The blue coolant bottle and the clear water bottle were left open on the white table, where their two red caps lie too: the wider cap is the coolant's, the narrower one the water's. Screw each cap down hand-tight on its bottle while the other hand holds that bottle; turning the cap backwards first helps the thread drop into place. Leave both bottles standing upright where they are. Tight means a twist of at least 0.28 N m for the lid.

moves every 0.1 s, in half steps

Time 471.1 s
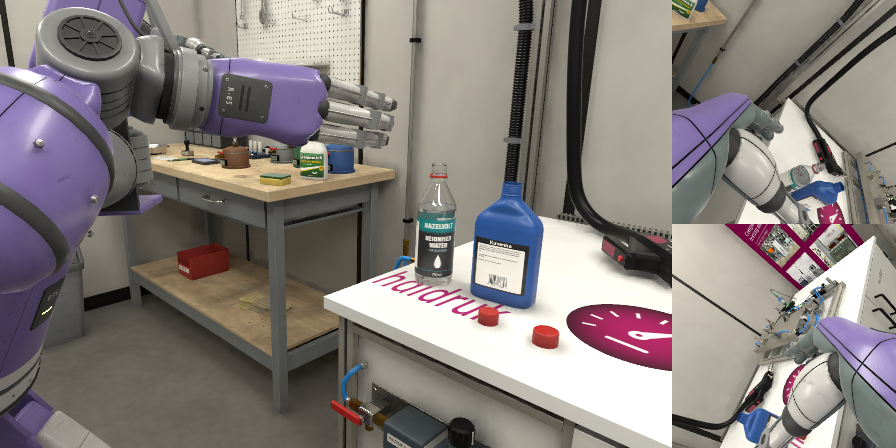C516 R500508382545513588587513453096t515488623i521606624m504606625r487607622e435548299 L455497499587528460466478409096t515512623i521394624m504394625r487393622e366530532

hold
R500506500 L500506500e491504493
R503518500e504520501 L503518500e480512484
R503534500e509538502 L503532500e475524477
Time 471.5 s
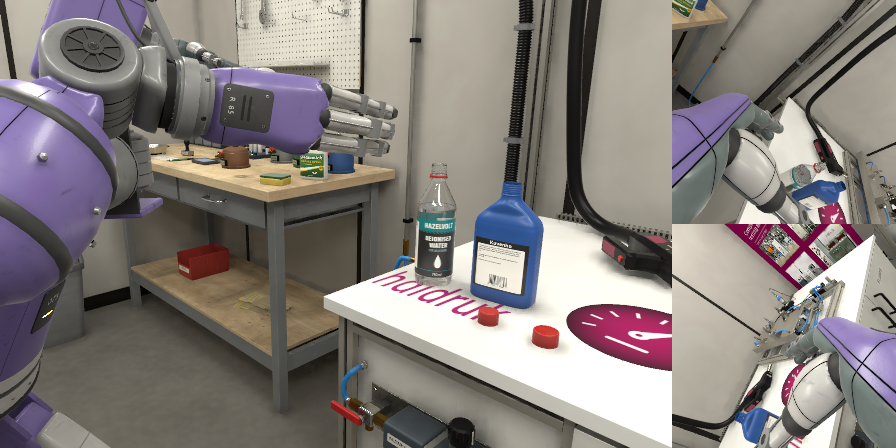C516 R501511382545514588587513453096t515488623i521606624m504606625r487607622e436550299 L456499499587528460466477409096t515512623i521394624m504394625r487393622e364531530

R506550499500500503500e508550503 L502544501e468536470
R508556499499500504500e502548501 L500548500499500502500e452534452
R510556500499500504500e501544498 L500546500e446528439
R511552499500500503500e503544500 L497542500e456528442
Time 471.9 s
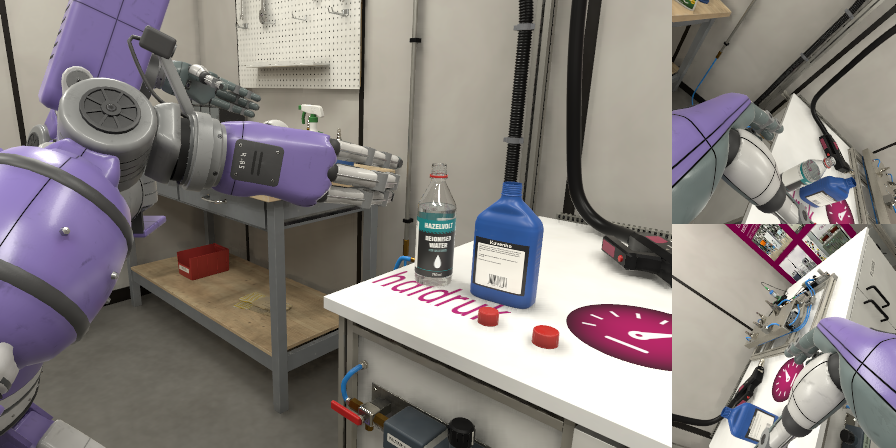C516 R503523382545515588587515453096t515488623i521606624m504606625r487607622e436560299 L456510499587529460466477409096t515512623i521394624m504394625r487393622e354538521

R511552499502500504500e504544501 L499540502e469532452
R510554500501500506500e506544499 L499540502e482538468
R510550500499500504500e507542501 L499538502e497544485
R510538500e514538501 L497530500501500498500e504542495
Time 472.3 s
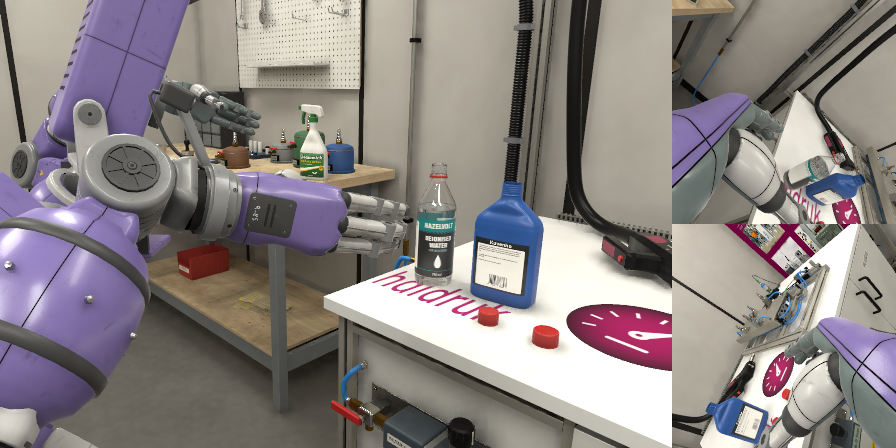C516 R505534382544516588587518453096t515488623i521606624m504606625r487607622e437570299 L456518499587529460466477409096t515512623i521394624m504394625r487393622e350546514

R504518501e512522502 L497514500e504526498
R500506500
hold
hold
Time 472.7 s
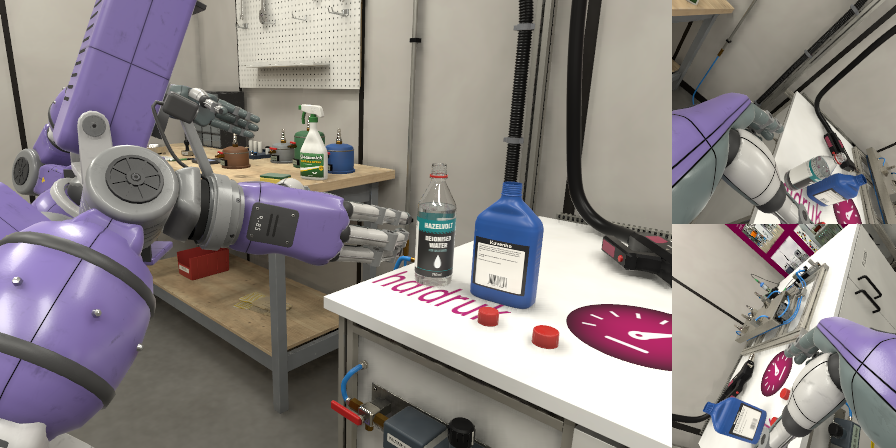C516 R505535382544516588587518453096t515488623i521606624m504606625r487607622e439573300 L455519499587528460466478409096t515512623i521394624m504394625r487393622e351549513

hold
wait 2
Li501500500m501500500r500516501
Li502500500r500543492
Lm502500500r502562465
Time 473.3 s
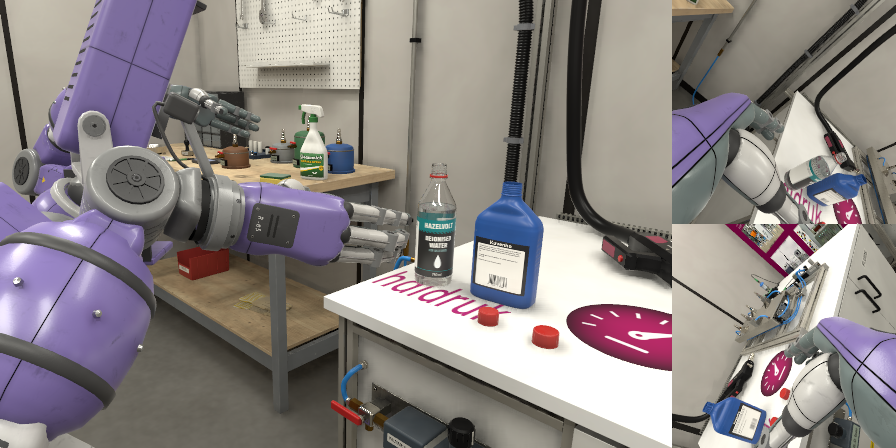C516 R505536382544516588587518453096t515488623i521606624m504606625r487607622e439573300 L455519499587528460466478409096t515512623i522395624m505394625r487424619e351549513

Li502500500r503549448
Lr503523457
hold
Lr500501493
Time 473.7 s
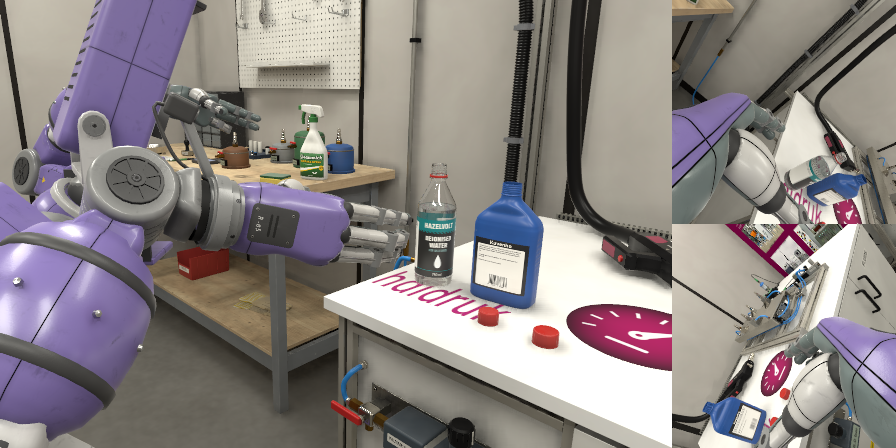C516 R505536382544516588587518453096t515488623i521606624m504606625r487607622e439573300 L455519499587528460466478409096t515512623i524395624m506394625r490460570e351549513

R500500500500500503500 Lr500500496
R502502501504496508500 L513506500500508500500e520508526
R506506502508490516500 L528514500500518503500r500499498e545518559
R509512507515480532500 L556530501500534503500e583536589
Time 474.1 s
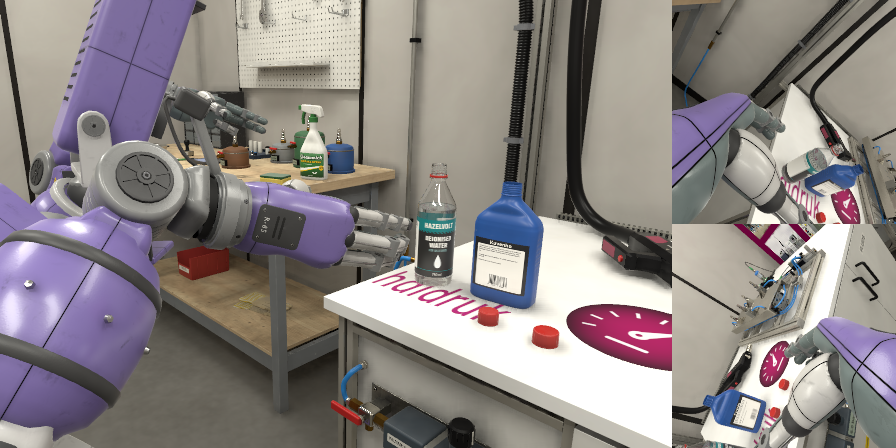C516 R506536382538516591587527459096t515488623i521606624m504606625r487607622e439573300 L459521499583529453458477412096t515512623i524395624m506394625r490460566e355551519

R510512510525470545500 L581544498501548506500e602540593
R509508517536462551500 L601554488501556511500
R508504522546462552500 L607558478505556517500t500498500i500504501m500502500
R511502521556468552500 L607560468508554522500t500493501i500510501m500507500
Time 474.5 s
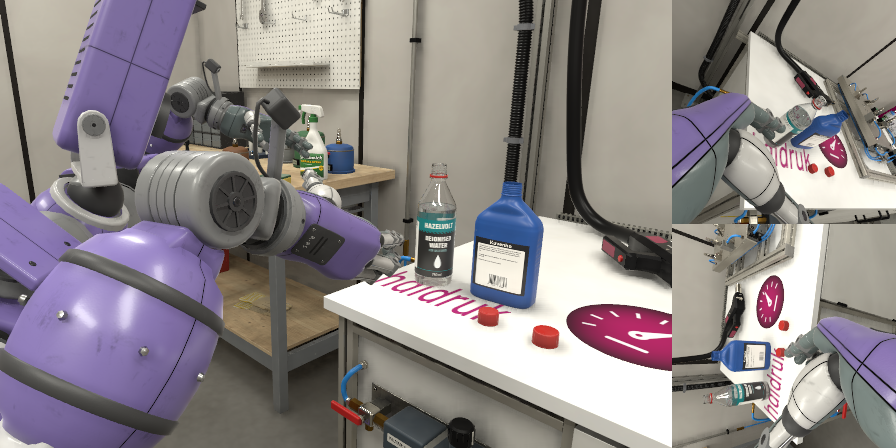C516 R506537387509496599575566496096t515488623i521606624m504606625r487607622e445577304 L479533494554537424428473436096t515511623i524397625m506395625r490460566e377555537

R515500522561476551500 L607558462514548524500t500489501i500514501m500512500e636472554
R522504520563484552500 L603556457521540525500t500485501i500512500m500512500e663478542
R526508518563492552500 L599554449527534524500t500487500i500511500m500512500e680494527
R530514516565498554500 L599554443534528522500t500488500i500510500m500512500e690508505
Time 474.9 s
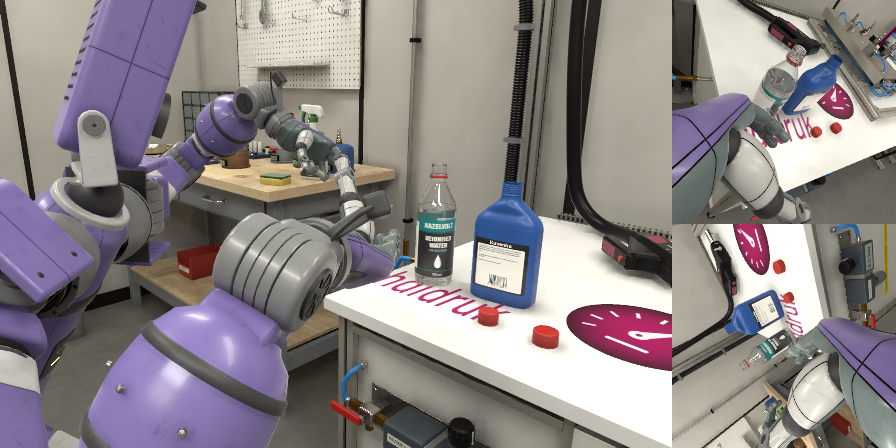C516 R511536391510453588544581538096t515488623i521606624m504606625r487607622e449589311 L500546484521558421417468454068t515495624i524413626m506410625r490460566e410551546

R533520513563504555500 L600554441539520515500t500494500i500504500m500511500e687514482
R530524514562504557500 L597552442541510509500t500495500i500504500m500505500
R524524514564504558500 L596552440542504505500i500501500m501500500
R517524514561502558500 L593552444542498502500t500489499i499506499m500503499r500500498
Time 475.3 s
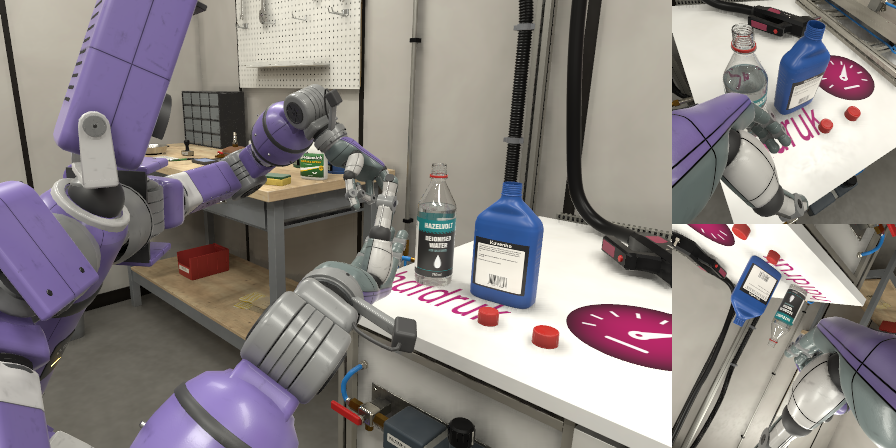C516 R519540392538428558513566574096t515488623i521606624m504606625r487607622e446602317 L520558472510580440416475452056t515489624i524418626m506417625r490460566e447554538

R509522515559500557500 L595552445541494499500t500500501i500500499m500501500r499500500
R504518518559496557500 L597552445542490498500t500501500i500499500r500500501
R499512520559492557500 L596552446542484498500i500498500r500500501
R498508519547492547500 L576540458535484497500
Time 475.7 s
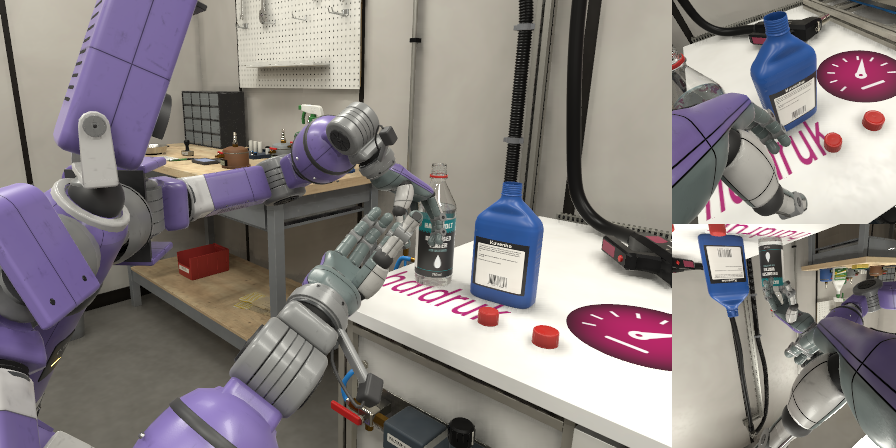C516 R521544395567431528489528595096t515488623i521606624m504606625r487607622e441607319 L540570461513594468420492441055t515488624i523418625m506418625r490460566e471554520

R496504518531492535500e501466470 L555530469525486497500e550488437
R495500516522492527500e509438456 L542522479520486498500
R495498516522492527500e516398438 L542522479520488501500
R497500513522492527500e518392445 L543524478519488502500
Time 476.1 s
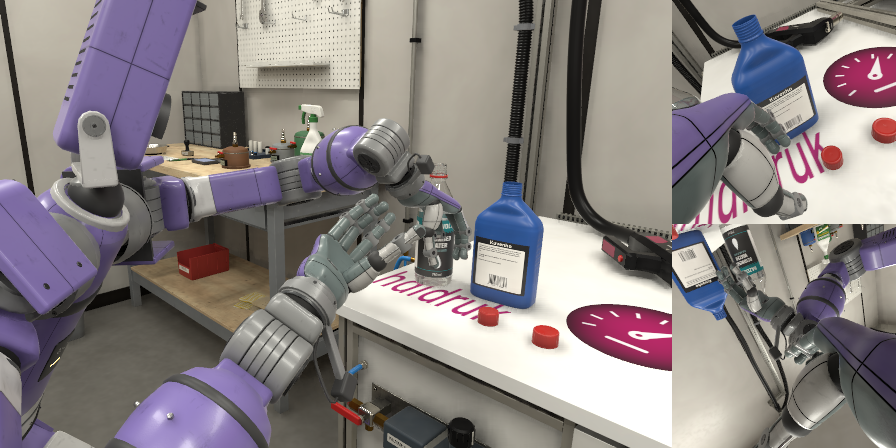C516 R520544398580443520480506598096t515488623i521606624m504606625r487607622e443593310 L550575456515598485425501434055t515488624i523419625m506418625r490460566e481552508

R500504516523492539500e522406466 L554530474522484505500
R504508521524490550500 L565534470528480507500
R508510519521492560500 L563532468529480508500
R513514513513494567500 L550526476523484506500
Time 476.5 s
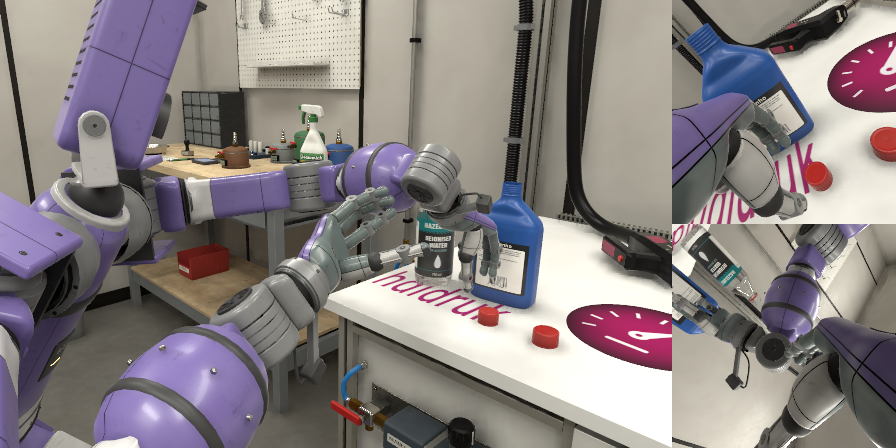C516 R522547402595473517477481596096t515488623i521606624m504606625r487607622e448576305 L562582451510599505434511425055t515488624i523419625m506418625r490460566e489550487

R512514504506498561500 L531516486515490504500
R510510497501500544500 L512508494507496501500
R507506495499500530500 L504502498
hold
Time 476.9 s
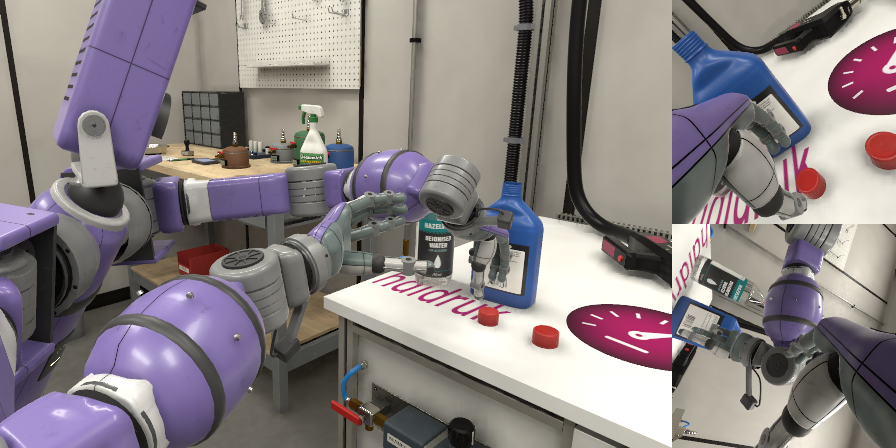C516 R524550401599502517484474595096t515488623i521606624m504606625r487607622e449561303 L565583450509599511436514424055t515488624i523419625m506418625r490460566e491550478

hold
hold
R500500500
L502504501
L503512502
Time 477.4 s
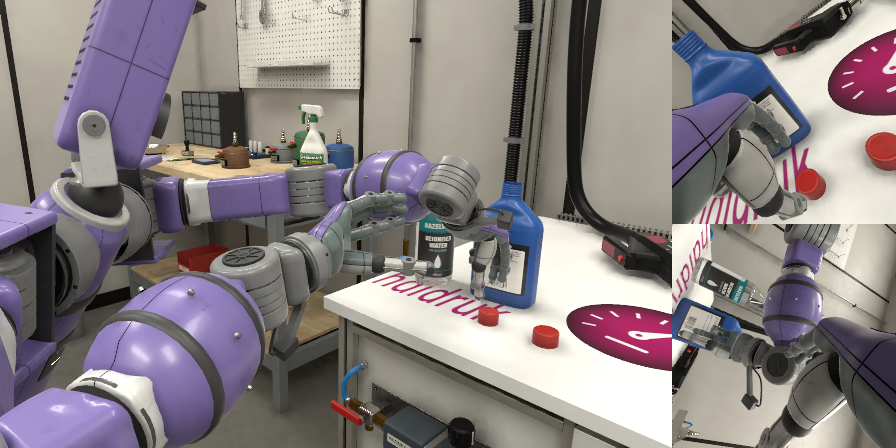C516 R524550402599502517484474595096t515488623i521606624m504606625r487607622e449561303 L565584450509599510436514424055t515488624i523419625m506418625r490460566e491550478

L506526505
L508540509
L507548508
L505546504
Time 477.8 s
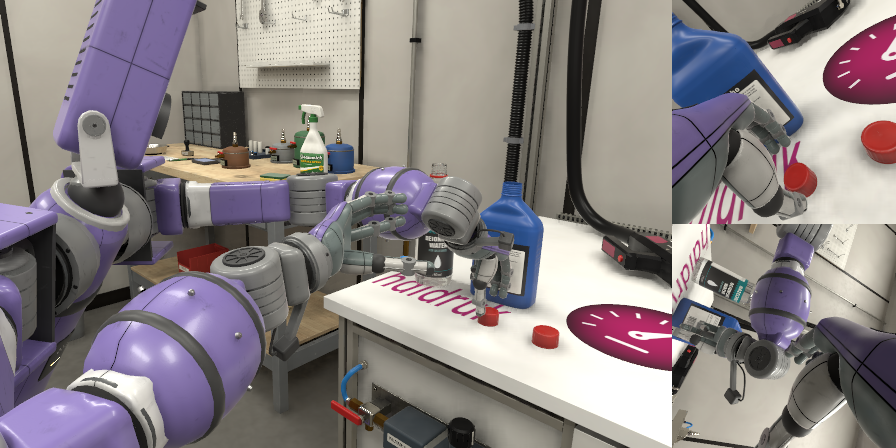C516 R524550402599502517484474595096t515488623i521606624m504606625r487607622e449561303 L567592451509599510436514424055t515488624i523419625m506418625r490460566e491554479

L503538502
L502526501
L500514500
hold
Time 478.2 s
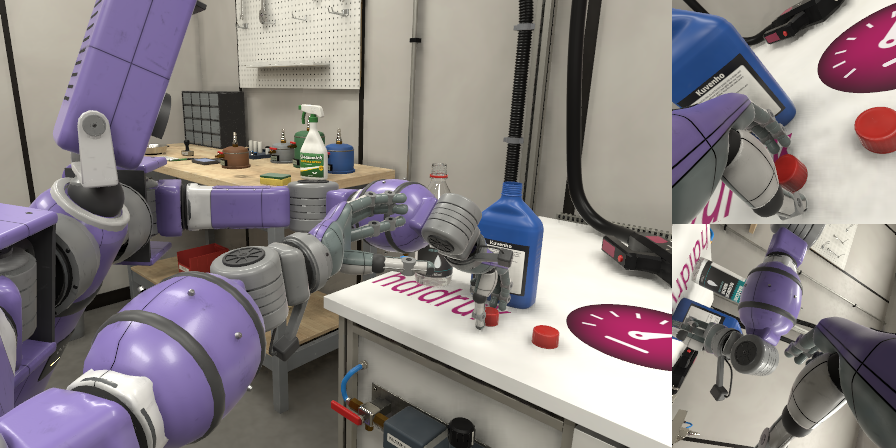C516 R524550402599502517484474595096t515488623i521606624m504606625r487607622e449561303 L567597452509599510436514424055t515488624i523419625m506418625r490460566e491558479

hold
Lt500497500i500502500m500502500
Lt500494500i500505500m500505500
hold
Lt500495500i500504500m500505500
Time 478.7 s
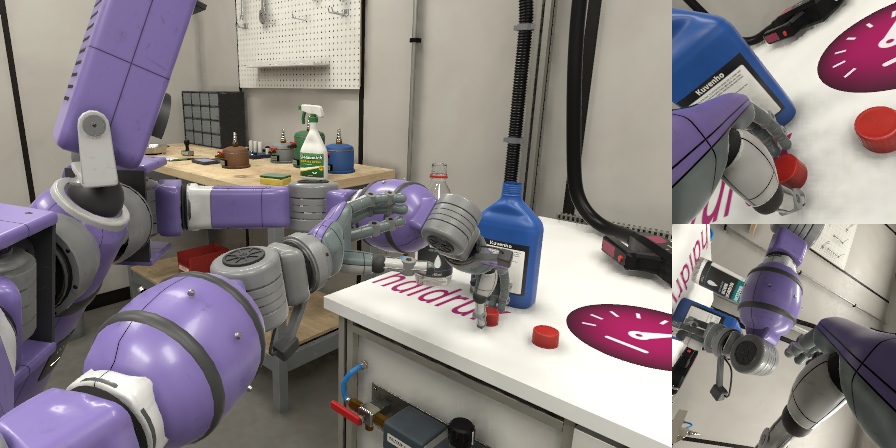C516 R524550402599502517484474595096t515488623i521606624m504606625r487607622e449561303 L567597452509599510436514424045t515483624i523423625m506423625r490460566e491558479

Lt500496500i500504500m500505500
Li500504500m500505500
Lt500497500i500504500m500505500
Lt500496500i500504500m500505500
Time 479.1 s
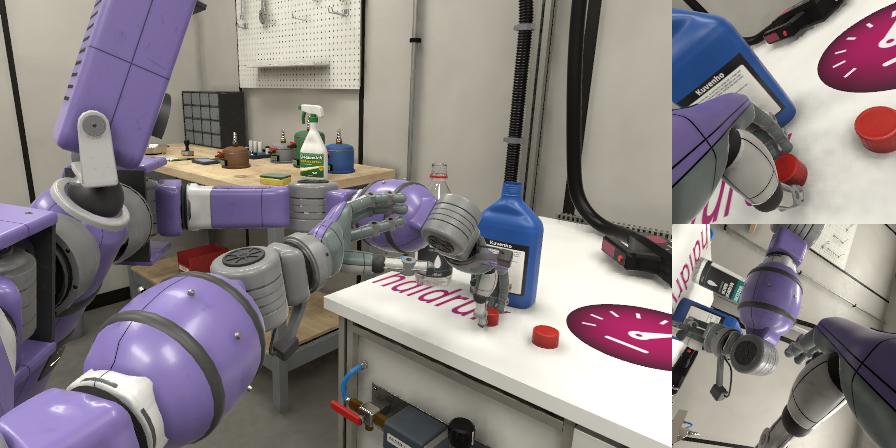C516 R524550402599502517484474595096t515488623i521606624m504606625r487607622e449561303 L567597452509599510436514424036t515479624i523428625m506429625r490460566e491558479

Lm500505500
Lt500496500i500503500m500505500
Lt500496500i500503500m500502500
Lt500501500i500503501m500499500
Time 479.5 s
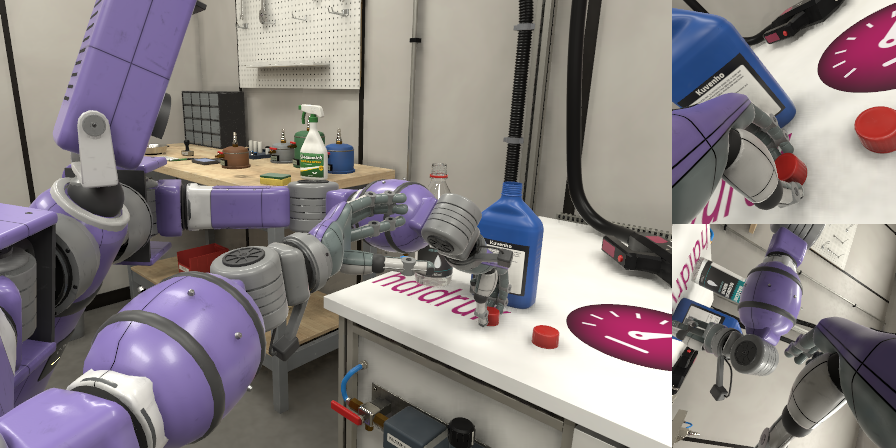C516 R524550402599502517484474595096t515488623i521606624m504606625r487607622e449561303 L567597452509599510436514424031t515477625i523431625m506432626r490460566e491558479

Li500503501m500499500
Lt500495499i500501500m500504499
Lt501484496i500504498m500508497r500500498
Lt501482496i499505498m500509497r500500497
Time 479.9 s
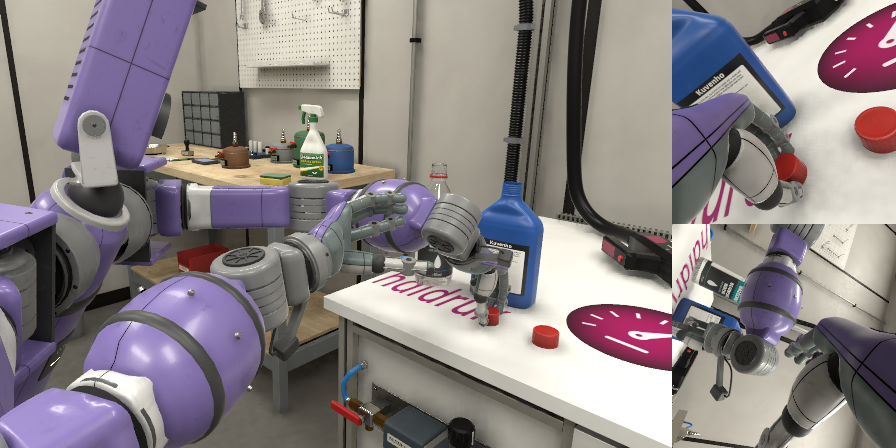C516 R524550402599502517484474595096t515488623i521606624m504606625r487607622e449561303 L567597452509599510436514424028t516475624i524432625m506433625r490460565e491558479

Lt501483496i499507498m500509497
Lt501483496i499508498r500500497
Lr500500497
Lt501482496m499510497
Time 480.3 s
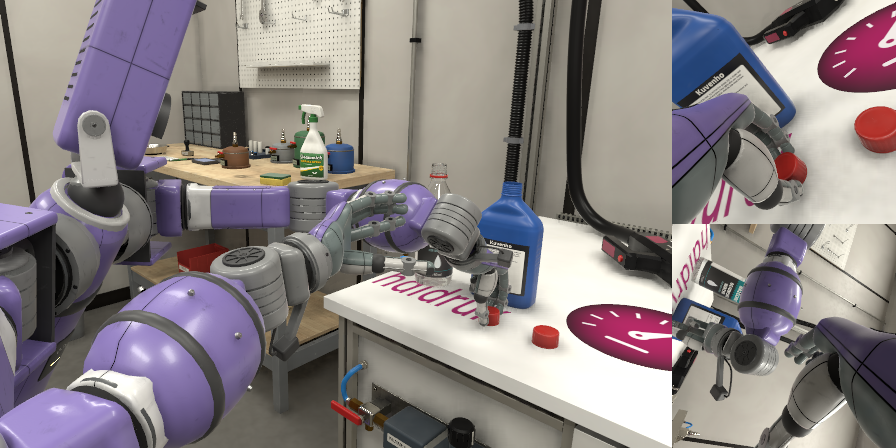C516 R524550402599502517484474595096t515488623i521606624m504606625r487607622e449561303 L567597452509599510436514424028t516475624i524433625m506433625r490460561e491558479

Lt501482495r500500497
hold
L500490500t501481495i499508498m500510496r500499497e500486500
L499476502i499509498m500511496
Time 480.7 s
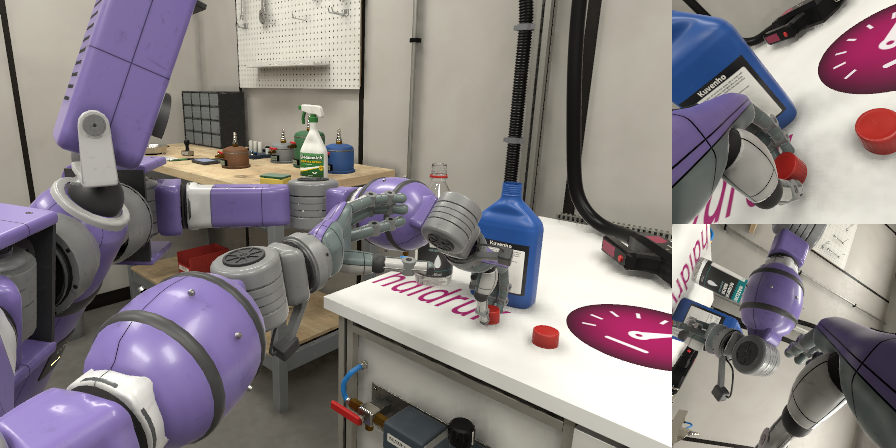C516 R524550402599502517484474595096t515488623i521606624m504606625r487607622e449561303 L567596452509599510436514424027t516475624i524433625m506433625r490459558e491557479

L492450504501502498500t500480495r500499498
R500500503 L484426508t500479494r500499498
R500504516496500502500 L478406515500504497500
R504508534493498505500 L470394522500506497500t501478493r500499499
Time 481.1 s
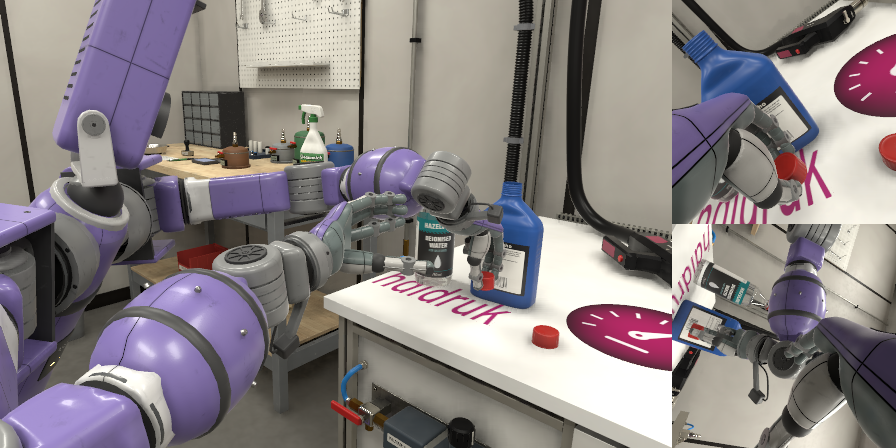C516 R524551404598503517484476596096t515488623i521606624m504606625r487607622e451560303 L563579454511599511435515426027t515475624i524433625m506433625r490458556e490550483

R507514562490496510500 L466392530501506496500t501477493i498510497m500512495e482444545
R507520587486494514500 L466390534502508497500t502476492m500513495
R506526605482494516500 L468392541502508497500e472436542
R506526615483494515500 L470390545502508497500e468434541
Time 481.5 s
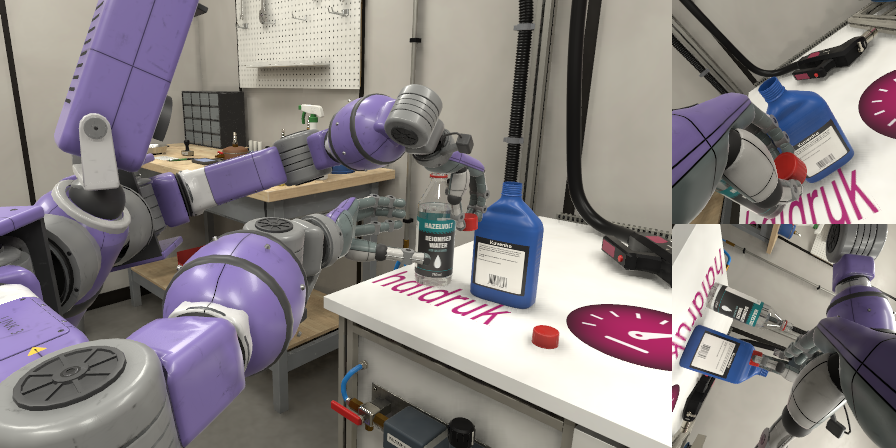C516 R526556423597515520482484597096t515488623i521606624m504606625r487607622e466554315 L556555462515598511431519430027t515474624i523433625m506433625r490457556e486538492

R503530615484496513500 L472398552501510498500e466442540
R505534613484496513500 L474404556501510498500
R504532618484496513500 L475406567500510500500
R502526616487498510500e551476617 L473418576502510501500
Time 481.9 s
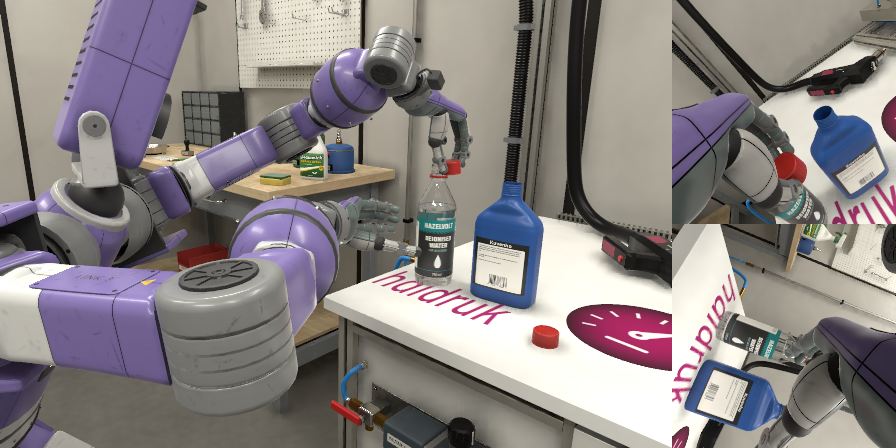C516 R527563448594526520481494598096t515488623i521606624m504606625r487607622e482548338 L551535475517598511426519436027t516474624i523433625m506433625r490457556e478527501

R505524616491498508500e539482618 L473436589500510503500
R508524616492498507500 L474456597499508504500
R511524618492500507500 L475482600498506506500
R512522620495500506500 L477504594498506506500
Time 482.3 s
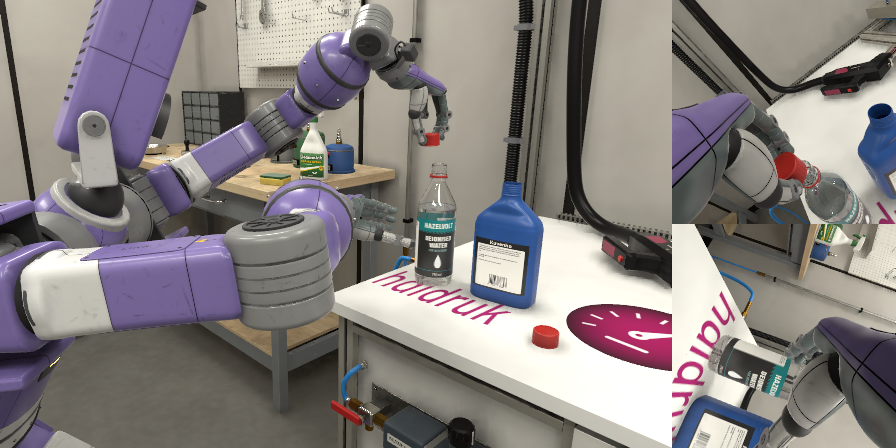C516 R529569474593533518481499598096t515488623i521606624m504606625r487607622e489546364 L545527495514599509422516440027t516474624i523433625m506433625r490457556e470526512

R515518614498500503500e501504615 L481514572498504506500e467514545
R514516605499500502500e494516605 L488516547499502504500
R510510577e492528578 L495508522t500476492
R510506549e493526551
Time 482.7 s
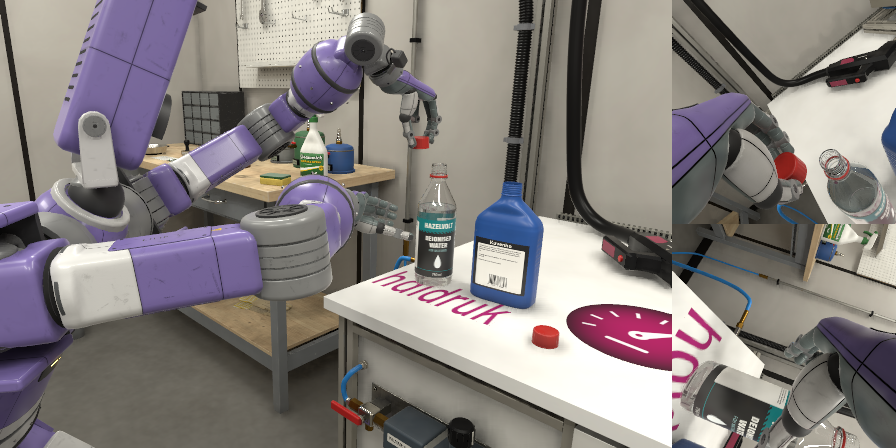C516 R532572493592534517481501598096t515488623i521606624m504606625r487607622e488549386 L543530504512599508420514441027t515474624i523433625m506433625r490457556e465528519

R507502523
hold
hold
R500498500
R502500501
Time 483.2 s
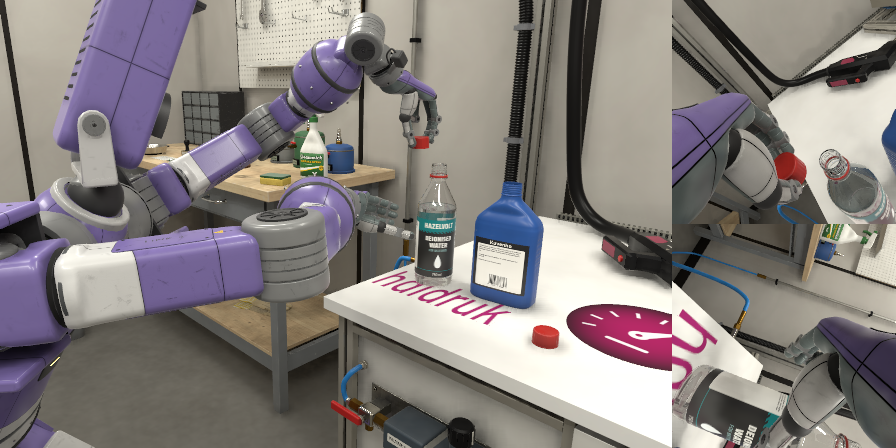C516 R533572495592534518481500598096t515488623i521606624m504606625r487607622e488550389 L543530504512599508420514441027t515474624i523433625m506433625r490457556e465528519

R509502502
R522504502
R539508505
R552510508
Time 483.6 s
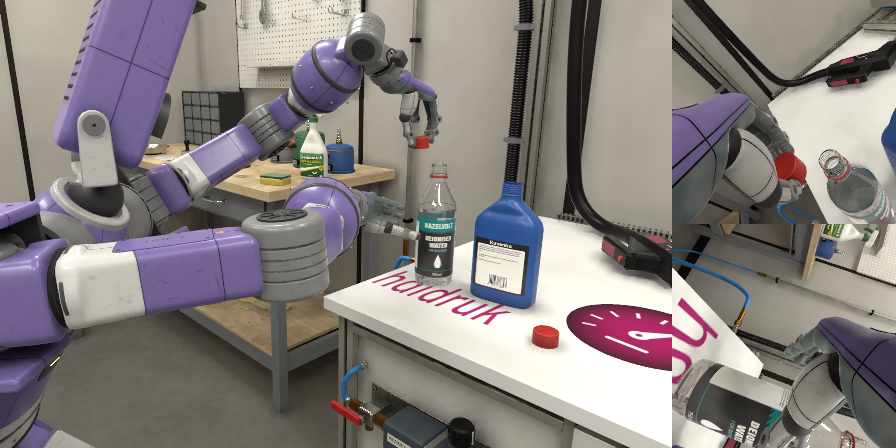C516 R537573496592534518481500598096t515488623i521606624m504606625r487607622e487551391 L543530504512599508421514441027t515474624i523433625m506433625r490457556e465528519

R561512510
R560512512
R547510509e493512525
R529506505500500500500e495514516
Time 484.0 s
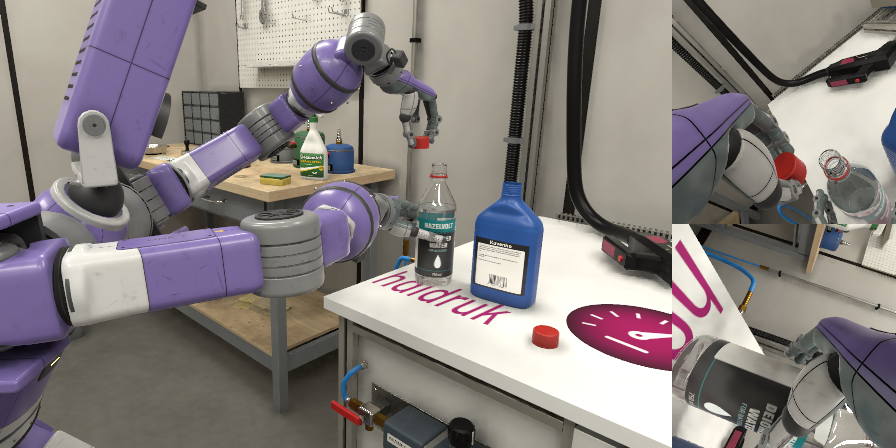C516 R549575498592534518481500598096t515488623i521606624m504606625r487607622e486553396 L543530504512599508421514441027t515474624i523433625m506433625r490457556e465528519

R516502502e497510510
hold
R500500500
Rt500502501i500498501m500498500r500498500
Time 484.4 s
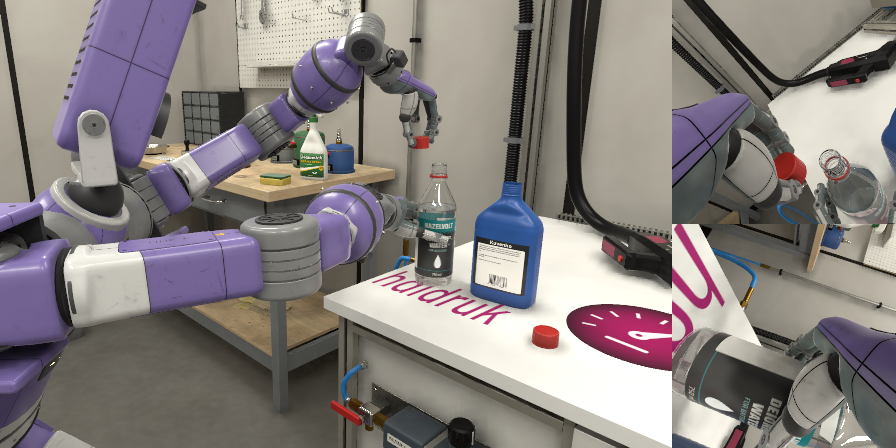C516 R551576498592534518481500598096t515488623i521606624m504606625r487607622e485554397 L543530504512599508421514441027t515474624i523433625m506433625r490457556e465528519

Rt500505501i500495501m500495500r500495500
Rt500504501m500495500r500495500
Rt500506501i500494501m500495500r500495500
Rt500506500i500495500m500495500r500495500
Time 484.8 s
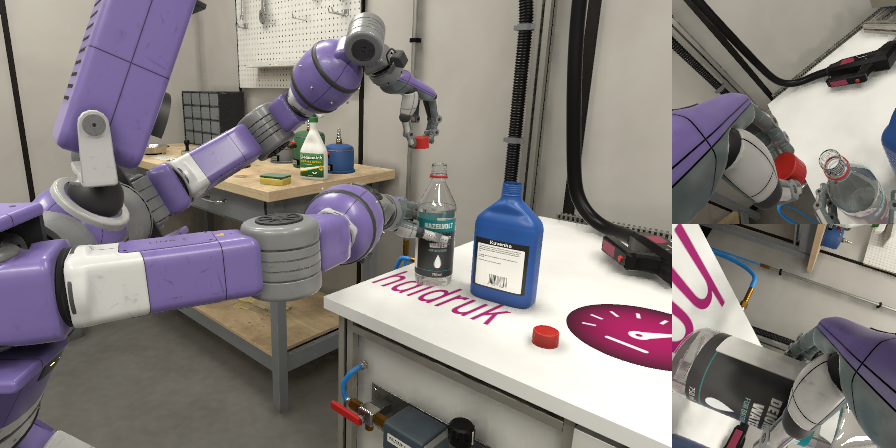C516 R551576498592534518481500598090t515494624i521599626m504600625r488600622e485554397 L543530504512599508421514441027t515474624i523433625m506433625r490457556e465528519

Ri500495500m500495500r500495500
Rt500504500i500496500m500495500r500495500
Rt500505500i500496500m500495500r500495500
Rt500506500i500496500m500495500r500495500
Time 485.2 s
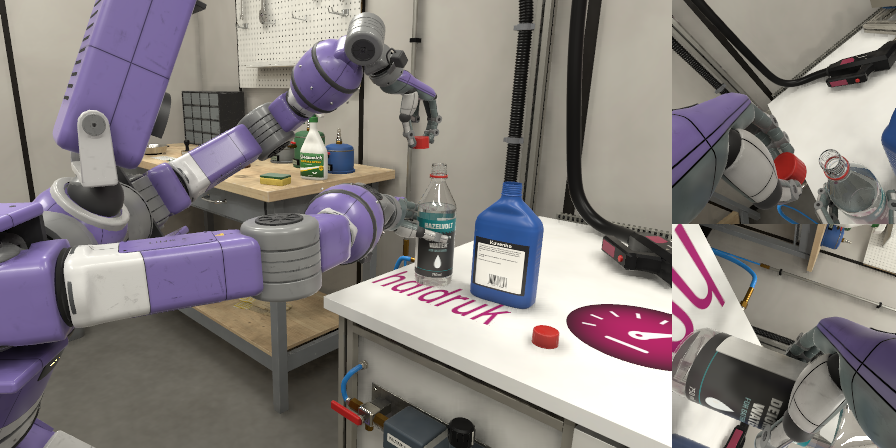C516 R551576498592534518481500598078t515501624i521593626m504594625r488594622e485554397 L543530504512599508421514441027t515474624i523433625m506433625r490457556e465528519

Ri500496500m500495500r500495500
Rt500505500i500496500m500495500r500495500
Rt499500500i500496500m500495500r500495500
Ri500496500m500495500r500495500
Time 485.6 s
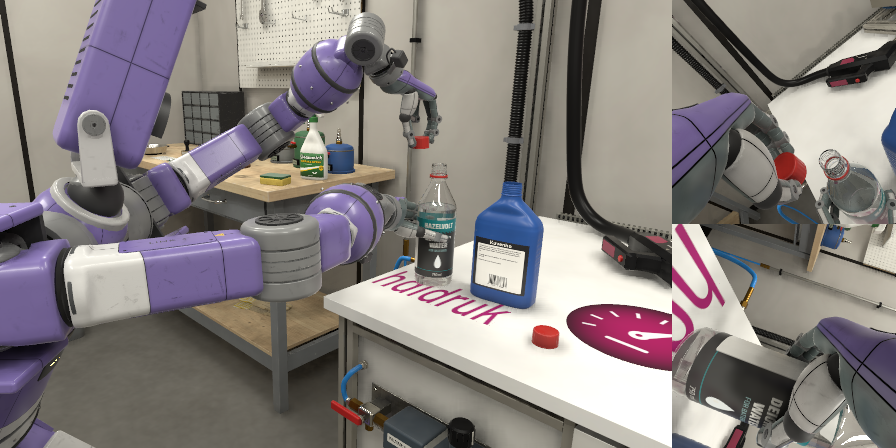C516 R551576498592534518481500598071t515503624i521589625m504589625r488588622e485554397 L543530504512599508421514441027t515474624i523433625m506433625r490457556e465528519

Rt500506500i500498500m500499500r500496500
Rt501521499i500492500m500497499r500498500
Rt502535496i500485499m500493499r500497500
Rt502538495i500482499m500490499r500495500
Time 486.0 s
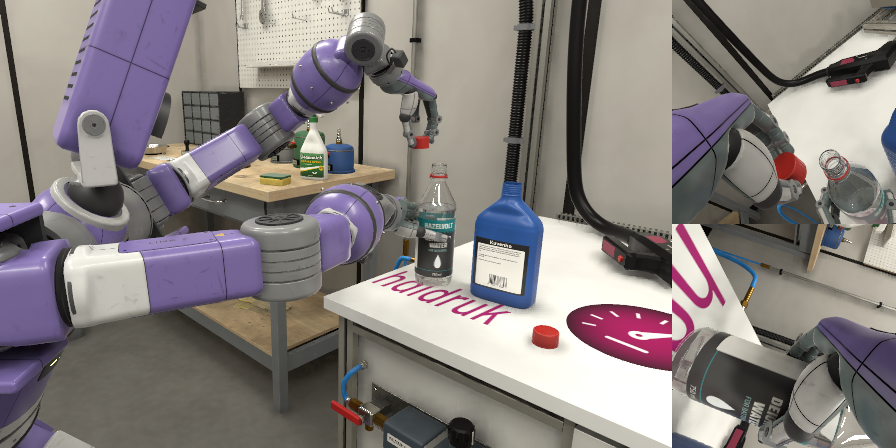C516 R551576498592534518481500598066t515507624i521587625m504588625r488587622e485554397 L543530504512599508421514441027t515474624i523433625m506433625r490457556e465528519

Rt502538494i499479499m500488499
Ri499479498m500488498
Rm500488499r500494500
hold
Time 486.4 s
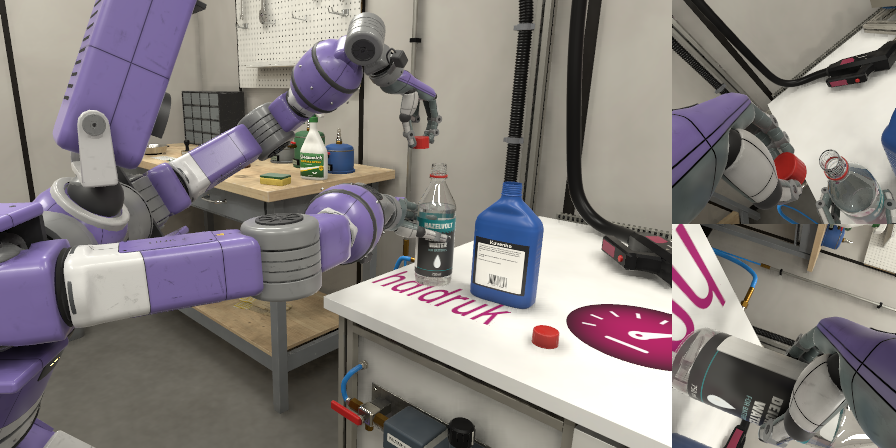C516 R551576498592534518481500598064t515507625i521586626m504587625r487586622e485554397 L543530504512599508421514441027t515474624i523433625m506433625r490457556e465528519

L500502500
L505504497
L513506490
L525512481
